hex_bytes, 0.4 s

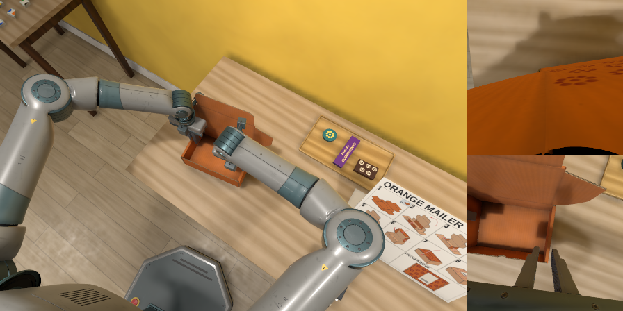R -14 865 307, 7 99 13, 91 -1 -42, 25. L -194 962 455, 0 100 0, 91 0 -42, 9. Base. Camera 1042, -4 93 37, 100 4 0

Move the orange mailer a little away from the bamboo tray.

8047FB803800800800CDF8077FC7F1800800800FFF800800800
